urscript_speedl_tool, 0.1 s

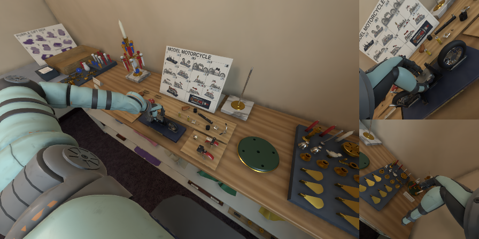R 557 216 -58, 0 100 0, 54 0 84, 81, tips 13 -10 103, 18 89 104, 3 90 105. L -143 516 453, 1 100 0, -57 0 -82, 23, tips 13 -22 104, 19 -58 105, 5 -57 105. Base. Head 33 44. Camera 1365, -5 77 64, 100 7 0

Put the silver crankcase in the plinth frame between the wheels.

speedl(in_tool([0.000, 0.000, 0.000, 0.00, 0.00, 0.00]), a=5) # right
rq_move(0) # right
set_thumb([0.000, 0.000, 0.000]) # right
set_index([0.000, 0.000, 0.000]) # right
set_middle([0.000, 0.000, 0.000]) # right
speedl(in_tool([0.006, 0.015, 0.017, -0.01, 0.01, 0.09]), a=5) # left
rq_move(227) # left
set_thumb([0.000, 0.000, 0.000]) # left
set_index([0.000, 0.000, 0.000]) # left
set_middle([0.000, 0.000, 0.000]) # left
set_base([0.000, 0.000, 0.00])
set_head([0.00, 0.00])
